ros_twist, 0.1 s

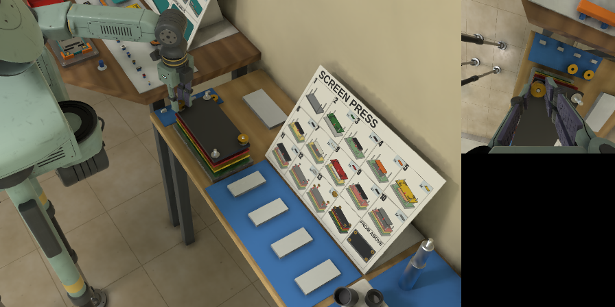R 545 144 107, 0 0 -100, 95 32 0, 25. Camera 154 -799 1099, 32 55 -77, 86 -51 -1

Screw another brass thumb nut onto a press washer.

twist: {linear: {x: 0.001, y: 0.004, z: -0.001}, angular: {x: 0.01, y: 0.00, z: -2.07}}
gripper: {position: 0.014}
